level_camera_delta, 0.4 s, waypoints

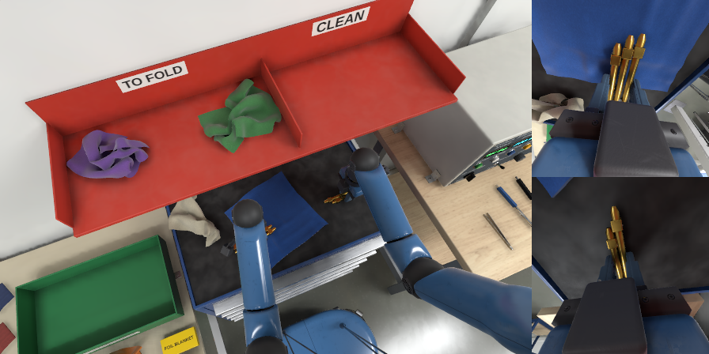R 247 976 415, 0 100 0, -40 0 92, 22. L -61 957 260, 0 100 0, 61 0 -79, 38. Base. Camera 991, -2 90 44, 100 2 0

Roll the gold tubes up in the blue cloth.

R500500500500500500478 L548502545500500500463
